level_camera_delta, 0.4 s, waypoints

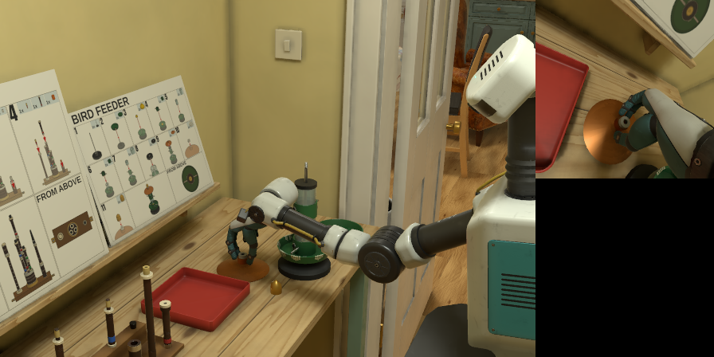R -64 823 1573, -2 100 0, -72 -2 70, 31, tips 15 24 125, 24 70 125, 6 71 125, -10 43 56, -22 42 51. Base. Camera 1623, 0 36 93, 100 0 0

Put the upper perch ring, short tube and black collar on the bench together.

R502432500500500500549t500475500i500525500m500524500r500498509l501497508 B500500500
